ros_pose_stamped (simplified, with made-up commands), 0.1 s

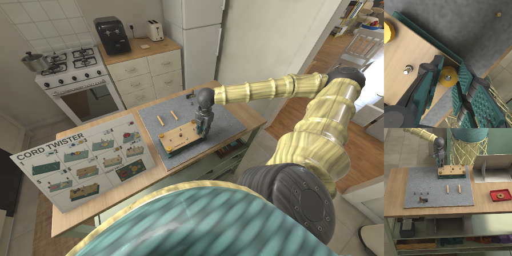R 473 -383 987, 0 0 -100, -97 -25 0, 24. Base. Head -36 50. Camera 113 -46 1594, 52 -38 -76, -59 -81 0
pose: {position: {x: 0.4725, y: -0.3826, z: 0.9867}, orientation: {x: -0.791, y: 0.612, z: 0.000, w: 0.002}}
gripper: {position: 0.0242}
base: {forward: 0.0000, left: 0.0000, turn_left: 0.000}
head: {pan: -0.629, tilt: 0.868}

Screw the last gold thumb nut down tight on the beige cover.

pose: {position: {x: 0.4727, y: -0.3832, z: 0.9876}, orientation: {x: -0.783, y: 0.622, z: 0.001, w: 0.002}}
gripper: {position: 0.0394}
